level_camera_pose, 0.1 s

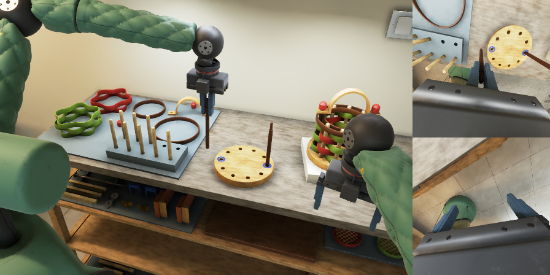R 301 580 540, 0 100 0, 85 0 -53, 110. L -3 518 898, -1 100 1, 93 1 -36, 11. Camera 718, -1 57 82, 100 1 0
R575645385500600500585500447110 L499629475499600501593501464011

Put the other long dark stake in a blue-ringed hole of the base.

L508632472500600500593500463000
